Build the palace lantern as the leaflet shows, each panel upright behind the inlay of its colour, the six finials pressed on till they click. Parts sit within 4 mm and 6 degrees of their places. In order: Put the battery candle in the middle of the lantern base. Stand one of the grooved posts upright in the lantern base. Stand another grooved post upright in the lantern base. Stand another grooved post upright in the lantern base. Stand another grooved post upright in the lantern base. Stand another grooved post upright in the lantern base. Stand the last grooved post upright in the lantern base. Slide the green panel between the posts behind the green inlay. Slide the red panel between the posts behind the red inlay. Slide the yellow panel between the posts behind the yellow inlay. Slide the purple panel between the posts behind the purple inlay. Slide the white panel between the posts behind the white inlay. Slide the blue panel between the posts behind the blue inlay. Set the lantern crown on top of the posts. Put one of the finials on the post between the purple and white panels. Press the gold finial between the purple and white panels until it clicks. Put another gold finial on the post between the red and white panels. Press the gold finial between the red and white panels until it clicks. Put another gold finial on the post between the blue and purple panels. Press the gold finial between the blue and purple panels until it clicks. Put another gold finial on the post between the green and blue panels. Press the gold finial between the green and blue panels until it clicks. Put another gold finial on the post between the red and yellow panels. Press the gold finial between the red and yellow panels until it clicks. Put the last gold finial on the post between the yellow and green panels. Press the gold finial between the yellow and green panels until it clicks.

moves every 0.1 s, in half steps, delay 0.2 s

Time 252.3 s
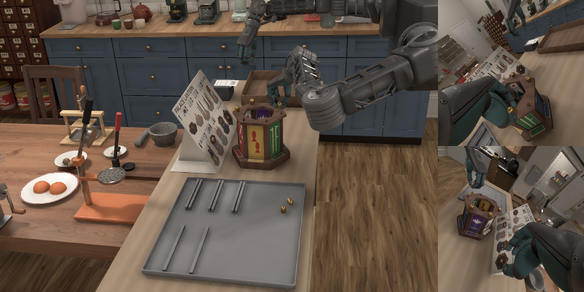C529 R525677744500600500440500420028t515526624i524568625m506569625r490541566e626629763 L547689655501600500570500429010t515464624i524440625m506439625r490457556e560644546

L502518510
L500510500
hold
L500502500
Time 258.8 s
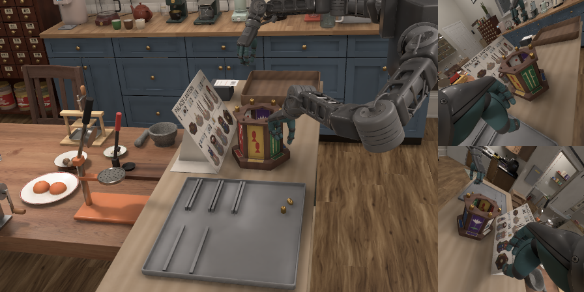C529 R525677744500600500440500420028t515526624i524568625m506569625r490541566e626629763 L544701611508600506562500422031t515476624i524430626m507430625r490460566e584639503

L489572409496494503500
L488578417496494503500
L486584425496494505500
L488588437496492505500
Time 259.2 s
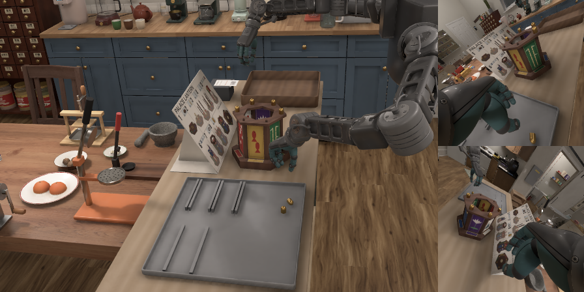C529 R525677744500600500440500420028t515526624i524568625m506569625r490541566e626629763 L542717588506600504565499424031t515476624i524430626m507430625r490460566e596637494

L488586450496492505500e500516504
L490566469496494505500
L491540482496496503500
L496520494499496502500
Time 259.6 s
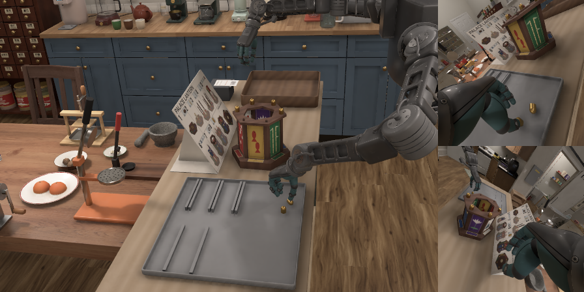C529 R526677744500600500440500420028t515526624i524568625m506569625r490541566e626629763 L539736575503600501569499428031t515476624i524430626m507430625r490460566e599640493

L498508499499498502500
hold
L498500499
hold
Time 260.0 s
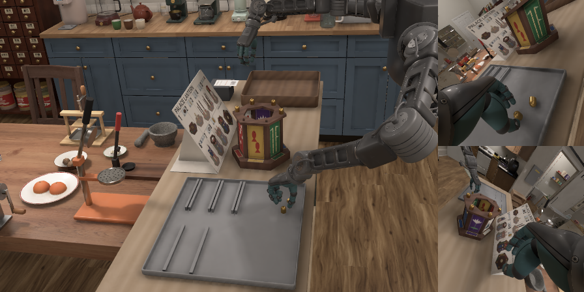C529 R525677744500600500440500420028t515526624i524568625m506569625r490541566e626629763 L538740574501600500570499429031t515476624i524430626m507430625r490460566e599642494

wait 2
L500510500
L500522500
L500526500
L499524502
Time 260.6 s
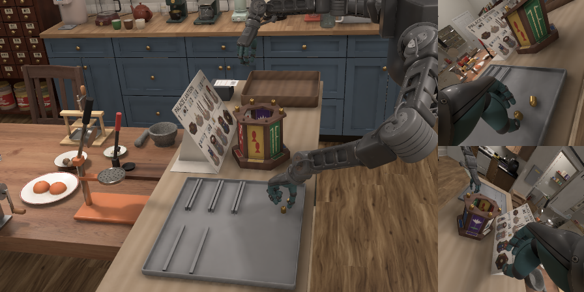C529 R525677744500600500440500420028t515526624i524568625m506569625r490541566e626629763 L538740574501600500570499429031t515476624i524430626m507430625r490460566e599643495

L500518500
L500510500t500495500i500506500m500505500
L500504500
Lt500495500i500506500m500505500
